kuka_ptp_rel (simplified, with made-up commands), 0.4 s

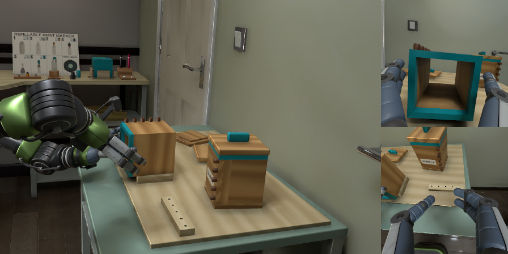R joints 23 -11 123 57 -88 54, 518 -250 973, 76 7 -64, 9 -100 0, 36, tips 0 -27 146, 12 26 147, -12 26 147. L joints -21 -5 71 148 -43 -71, 575 40 917, 96 -1 29, -2 -100 0, 126, tips 0 84 141, 12 -81 143, -12 -82 142. Torso joints 661. Base. Camera 312 -1055 1296, 37 89 -28, 93 -37 6

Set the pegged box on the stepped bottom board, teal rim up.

R: GRIP(36.0)
L: PTP_REL {A1 0.15, A2 0.24, A3 -0.15, A4 -0.24, A5 0.00, A6 0.24}
L: SET_thumb({thumb_x 0.0, thumb_y -1.1, thumb_z 0.6})
L: SET_index({index_x 0.0, index_y 1.0, index_z 0.0})
L: SET_middle({middle_x 0.0, middle_y 1.0, middle_z 0.3})
